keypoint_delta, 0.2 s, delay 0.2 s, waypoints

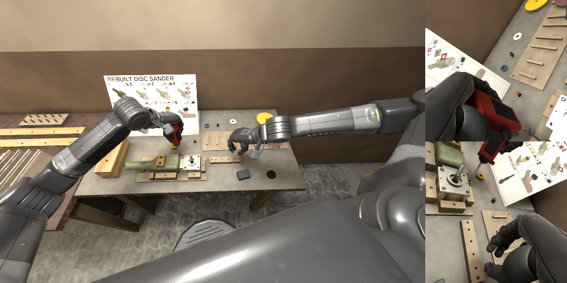R 101 529 338, -1 100 0, -79 0 61, 13, tips 15 33 125, 24 61 126, 7 61 125, -9 41 66, -21 39 59. L -151 478 382, 0 100 0, -49 0 -87, 36, tips 15 -20 124, 20 -71 126, 4 -71 125, -12 -70 120, -28 -67 109. Base. Head -17 53. Camera 641, 0 81 59, 100 0 0

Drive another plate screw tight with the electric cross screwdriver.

R499500499504499498497499504t500500500i500501500m500500500r500500500l500500500 L502475497507500514492500488t502463487i500520494m500509497r501505498 B500500500 E505496
